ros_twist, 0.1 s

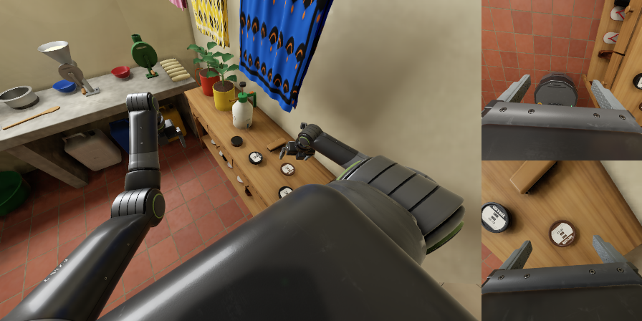R 373 -509 118, 20 -14 -97, -57 -82 0, 110. L 607 -16 252, 0 0 -100, 0 -100 0, 110. Camera 117 -42 748, 49 -31 -82, -53 -85 0

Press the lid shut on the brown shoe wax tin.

right_twist: {linear: {x: -0.001, y: -0.002, z: -0.094}, angular: {x: 0.00, y: 0.00, z: 0.00}}
right_gripper: {position: 0.110}
left_twist: {linear: {x: 0.001, y: -0.003, z: -0.090}, angular: {x: 0.00, y: 0.00, z: 0.00}}
left_gripper: {position: 0.110}
